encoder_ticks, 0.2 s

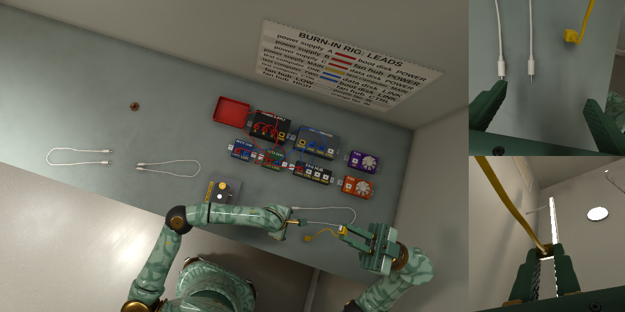R joints 110 28 -30 59 -62 82 -55, 583 -156 543, -2 96 29, -99 -6 14, 17. L joints 116 6 -92 76 130 -81 8, 560 -97 98, 4 -40 -91, -99 -12 1, 90. Torso joints 193. Base. Camera 510 105 1272, 17 7 -98, 42 -91 1
3296,2370,1704,2724,1344,2979,1425,17,3368,2120,997,2913,3524,1131,2145,90,193,0,0,2048

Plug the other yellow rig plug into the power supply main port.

3296,2370,1704,2724,1344,2979,1426,0,3368,2120,997,2913,3524,1131,2145,90,193,0,0,2048
